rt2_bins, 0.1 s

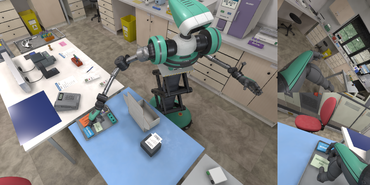R 276 -722 41, 26 8 -96, 29 -96 0, 30, tips 16 16 107, 16 78 108, 6 44 75, -10 40 66, -22 39 59. L 407 420 223, 90 -44 -6, -43 -89 15, 96, tips 15 12 123, 21 -106 124, 4 -106 125, -13 -107 122, -28 -104 102. Base. Camera 922 -552 1070, -64 15 -75, 26 97 -2

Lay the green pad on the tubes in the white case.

0 128 128 123 128 128 128 177 128 128 128 128 128 128 128 128 128 128 128 128 128 128 128 128 128 128 128 128 128 0 128 128 128 128 128 128 128 128 128 128 128 128 128 128 128 128 128 128
